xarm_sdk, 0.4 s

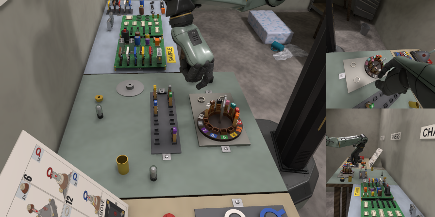R 446 324 127, 16 -9 -98, -72 68 -17, 0, tips 27 58 145, 27 88 150, 7 43 87, -13 42 77. Camera 454 967 572, 9 -74 -66, -99 -12 1
arm.set_servo_cartesian([446.3, 324.2, 126.7, -170.0, 2.4, -132.9])
arm.set_gripper_position(0)
arm.move_thumb(27.0, 57.7, 145.0)
arm.move_index(26.8, 88.5, 149.6)
arm.move_middle(6.9, 43.0, 87.1)
arm.move_ring(-13.2, 41.6, 76.7)

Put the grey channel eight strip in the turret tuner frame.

arm.set_servo_cartesian([473.5, 296.7, 104.8, -165.6, 2.7, -98.7])
arm.move_thumb(26.9, 57.8, 145.0)
arm.move_middle(6.8, 43.5, 86.8)
arm.move_ring(-13.2, 41.2, 76.7)
